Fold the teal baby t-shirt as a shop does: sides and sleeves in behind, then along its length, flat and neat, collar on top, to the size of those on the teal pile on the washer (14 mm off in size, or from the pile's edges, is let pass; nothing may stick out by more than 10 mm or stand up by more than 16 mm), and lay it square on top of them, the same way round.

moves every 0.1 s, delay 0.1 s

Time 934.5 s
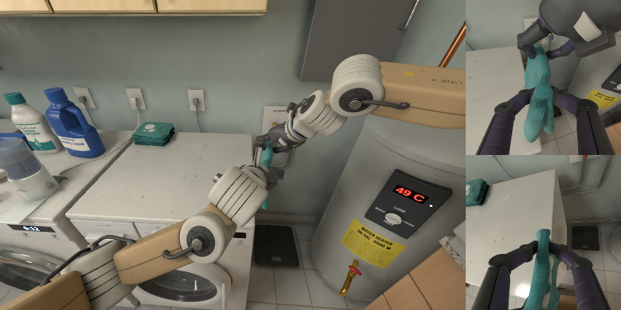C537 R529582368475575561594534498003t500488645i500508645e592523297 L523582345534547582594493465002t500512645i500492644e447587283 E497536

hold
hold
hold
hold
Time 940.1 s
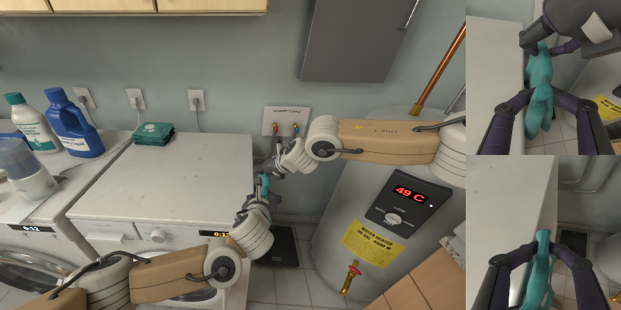C537 R531611373481576562598517510003t500489645i500508645e587538301 L527613350528545585596480479002t500512645i500492644e448592279 E497536

hold
hold
hold
hold
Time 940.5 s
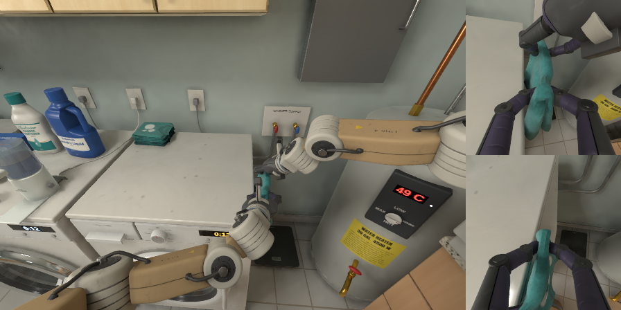C537 R531611373481576562598517510003t500489645i500508645e587538301 L527613350528545585596480479002t500512645i500492644e448592279 E497536

hold
hold
hold
hold
hold
hold
hold
Rt500517492
hold
Ri500477487
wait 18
R496503499501499498500 L497503498499498497500
R494507499502497496500 L495506498498496494500
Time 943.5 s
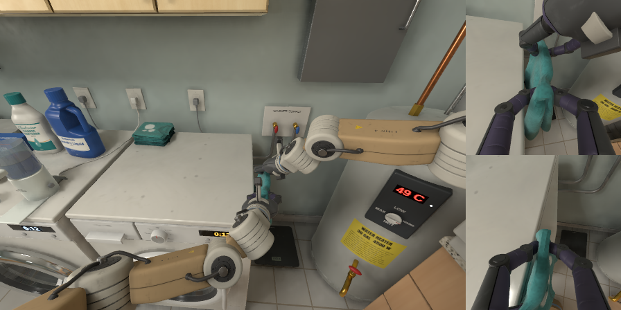C537 R531611373481576562598517510003t500489645i500508645e587538301 L527613350528545585596480479002t500512645i500492644e448592279 E497536

R492508499503496495500 L493507499498495493500
R492506499503496495500 L493506499498495493500e499503498
R492504500503496494500 L493504499498495493500
R491502500503496494500 L492502499498494493500
